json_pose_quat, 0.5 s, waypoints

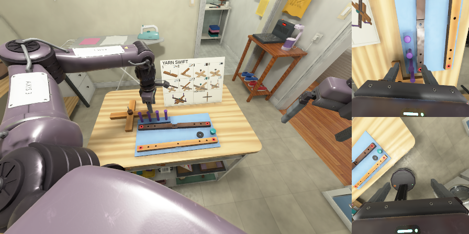R 453 -189 376, 0 0 -100, 0 -100 0, 110. L 481 378 151, 0 1 -100, -92 -40 0, 60. Base. Head 28 51. Camera 123 38 642, 56 30 -78, 47 -88 0
{"right": {"position": [0.453, -0.189, 0.376], "rotation": [0.001, 1.000, 0.000, -0.001], "gripper": 0.110}, "left": {"position": [0.481, 0.378, 0.151], "rotation": [0.003, -0.836, 0.549, 0.002], "gripper": 0.060}, "base": [0.000, 0.000, 0.000], "head": [0.492, 0.884]}

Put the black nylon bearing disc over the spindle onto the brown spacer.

{"right": {"position": [0.454, -0.190, 0.375], "rotation": [0.000, 1.000, 0.000, -0.001]}, "left": {"position": [0.508, 0.203, 0.112], "rotation": [0.001, -0.652, 0.758, 0.000]}}
